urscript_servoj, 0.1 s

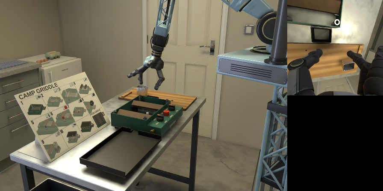R joints -28 48 -24 114 -106 -25 102, 689 136 137, 18 16 -97, 90 36 22, 78, tips 0 -52 176, 30 124 157, 0 49 178, -30 124 157. Torso joints 700. Base. Camera -452 1228 611, 70 -64 -33, -68 -74 -1
servoj([-0.4939, 0.8397, -0.4152, 1.9919, -1.8499, -0.4353, 1.7733])
rq_move(124)
set_thumb([0.000, -0.052, 0.176])
set_index([0.030, 0.124, 0.157])
set_middle([0.000, 0.049, 0.178])
set_ring([-0.030, 0.124, 0.157])
set_torso([0.700])
set_base([0.000, 0.000, 0.0000])

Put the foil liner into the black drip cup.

servoj([-0.4296, 0.8934, -0.4584, 1.8576, -1.8971, -0.5668, 1.7545])
rq_move(126)
set_thumb([0.000, -0.051, 0.176])
set_middle([0.000, 0.049, 0.177])
set_ring([-0.030, 0.125, 0.156])
set_base([0.000, 0.000, 0.0001])
